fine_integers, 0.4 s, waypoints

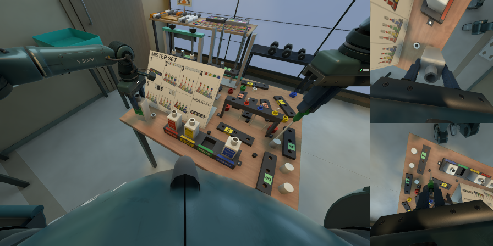R 337 -299 335, 0 1 -100, -1 100 1, 12. L 546 203 169, 1 0 -100, -95 32 -1, 51. Base. Head 0 50. Camera 106 0 548, 64 0 -77, 0 -100 0
33654,-29887,33526,-115,31370,116,1238,54559,20339,16892,-18260,25441,-165,5085,0,0,0,8,8728

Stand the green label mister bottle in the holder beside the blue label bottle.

33638,-29904,33502,-113,31369,120,962,52369,15395,24507,-17880,25706,-193,4695,-20,-17,-1,9,8717
